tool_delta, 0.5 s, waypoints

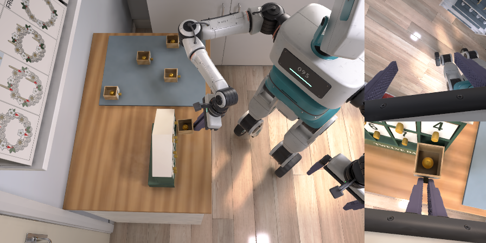R 21 1158 463, -37 93 -2, -6 0 100, 11. L 414 943 169, 0 100 0, -65 0 76, 128. Base. Camera 2126, -3 92 39, 100 3 0

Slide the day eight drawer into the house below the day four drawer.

R515505505499500501489 L500500500
